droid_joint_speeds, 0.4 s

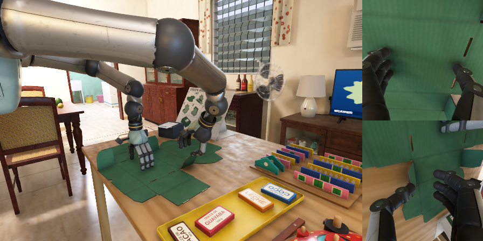R joints 81 32 -103 65 -54 31 32, 620 -129 92, -7 56 -83, -10 82 57, 32, tips 0 -23 143, 23 27 146, 0 27 146, -23 27 146. L joints 79 17 -107 91 -70 -11 80, 477 54 19, 1 0 -100, -11 99 0, 112, tips 0 66 145, 23 -64 146, 0 -64 146, -23 -64 146. Torso joints 767. Base. Camera 151 -751 411, 55 80 -25, 82 -58 -4

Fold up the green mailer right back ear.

[0.00, -0.01, 0.00, -0.01, -0.01, 0.00, 0.02, 0.70, 0.000, -0.014, 0.006, 0.000, 0.000, 0.000, 0.000, 0.000, 0.000, 0.000, 0.000, 0.000, 0.00, 0.00, 0.00, 0.00, 0.00, 0.00, 0.00, 0.23, 0.000, 0.000, 0.000, 0.000, 0.000, 0.000, 0.000, 0.000, 0.000, 0.000, 0.000, 0.000, 0.000, 0.000, 0.000, 0.000]
